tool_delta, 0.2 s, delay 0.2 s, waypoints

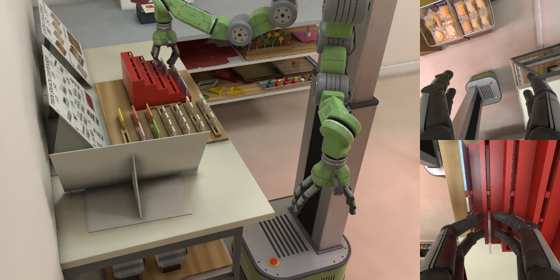R -165 898 1721, 0 100 0, -95 0 -32, 16, tips 18 -16 146, 18 16 147, -18 16 147, -18 -16 147. L 320 901 925, 0 100 0, -100 0 1, 126, tips 18 74 147, 18 -74 147, -18 -74 147, -18 74 147. Base. Camera 1872, 1 60 80, 100 -2 0

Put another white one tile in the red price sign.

R579523480501500500501t500500500i500500500m500500500r500499500 L500500500500499500500 B500501500
